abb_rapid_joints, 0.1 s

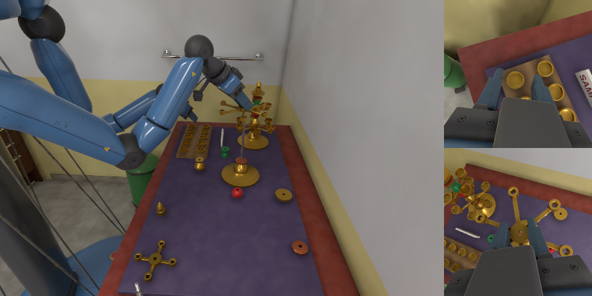R joints -22 37 106 -6 -101 5, 660 0 306, 65 16 -75, 24 -97 0, 32. L joints 11 0 116 -22 -81 30, 520 387 87, 47 47 -75, 71 -71 0, 48. Torso joints 645. Base. Camera 430 -691 596, 19 82 -54, 98 -21 2
T_ROB_R: MoveAbsJ [-22.3,37.2,105.6,-5.6,-101.2,5.0], vmax, fine, tool0;
T_ROB_R: g_MoveTo 31.6;
T_ROB_L: MoveAbsJ [11.2,0.4,116.0,-22.0,-80.6,30.3], vmax, fine, tool0;
T_ROB_L: g_MoveTo 48.5;
Set_torso [645.4];
Set_base [0.0,0.0,0.0];

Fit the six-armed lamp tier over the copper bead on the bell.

T_ROB_R: MoveAbsJ [-22.1,37.5,103.8,-4.9,-99.2,4.6], vmax, fine, tool0;
T_ROB_R: g_MoveTo 0.0;
T_ROB_L: MoveAbsJ [11.3,0.3,116.2,-22.0,-80.6,30.2], vmax, fine, tool0;
Set_base [-0.1,-0.1,0.0];
